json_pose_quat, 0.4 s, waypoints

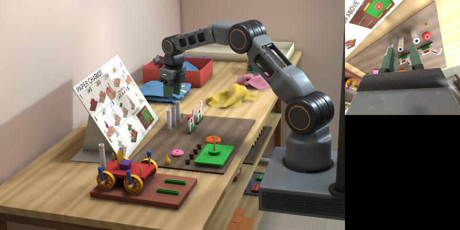R 592 -266 141, 13 -6 -99, -37 -93 1, 33. Base. Camera -94 1675 815, 31 -88 -35, -95 -32 -5
{"arm": {"position": [0.592, -0.266, 0.141], "rotation": [0.017, 0.980, -0.186, 0.068], "gripper": 0.033}, "base": [0.000, 0.000, 0.000]}

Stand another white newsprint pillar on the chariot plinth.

{"arm": {"position": [0.586, -0.304, 0.122], "rotation": [0.018, 0.980, -0.182, 0.072]}}
